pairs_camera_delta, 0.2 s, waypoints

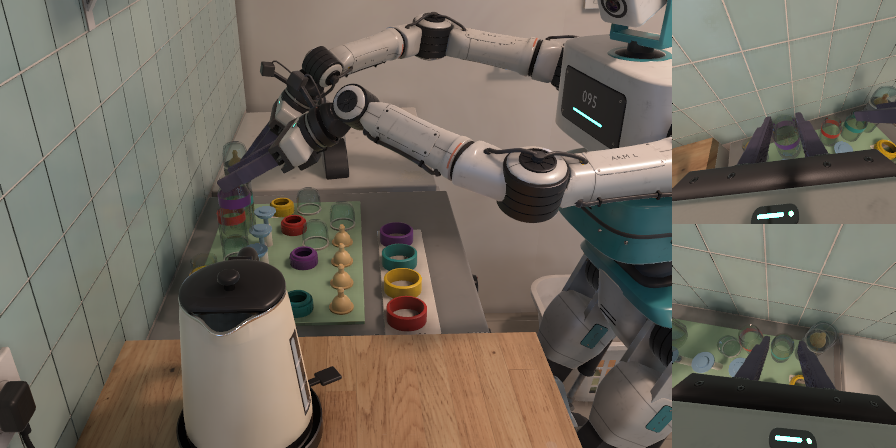R -185 -121 1366, -61 70 36, -2 -47 88, 52. L -180 -80 1144, -83 40 40, 19 -47 86, 43. Base. Camera 679, -4 -88 -47

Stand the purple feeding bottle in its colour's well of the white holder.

R: position x=+0 y=+0 z=+0 | L: position x=+47 y=-4 z=+22 rotation rx=+0.0 ry=+1.2 rz=+0.0 grip=-6
